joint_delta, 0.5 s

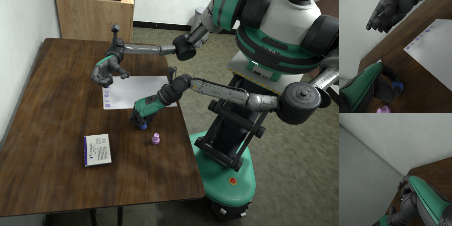R joints 3 26 29 95 106 -60 14, 510 -355 167, 32 95 -4, 95 -32 -1, 32, tips 16 15 108, 16 79 109, 6 44 74, -10 40 66, -22 39 59. L joints 78 -8 -92 67 48 -52 38, 475 -249 28, 0 0 -100, -67 74 0, 13, tips 15 -32 124, 23 -59 125, 6 -61 125, -10 -43 56, -22 -41 51. Torso joints 216. Camera 965 86 655, -65 -32 -69, -57 81 16

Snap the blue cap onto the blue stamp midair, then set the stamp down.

R500500500500500500500499t500500500i501499500m500500500r500500500l500500500 L500500500499500500500510t500505500i500496500m500495500r500500500l501501501
